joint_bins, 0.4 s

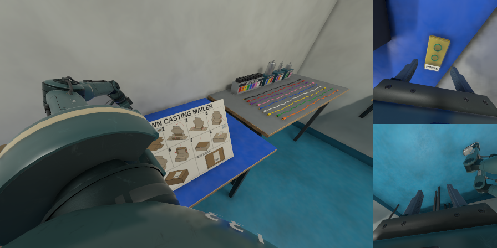R joints 111 101 -117 133 81 -76 -32, 315 -367 143, 19 10 -98, -90 41 -13, 60. L joints 89 101 -117 49 123 -62 -61, 210 780 76, 26 0 -97, 1 100 0, 82. Torso joints 387. Base. Head 52 40. Camera 82 67 545, 47 60 -64, 78 -62 0

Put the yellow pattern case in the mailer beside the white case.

128 128 128 128 128 128 128 139 128 108 77 114 182 151 107 189 128 128 128 128 128 128
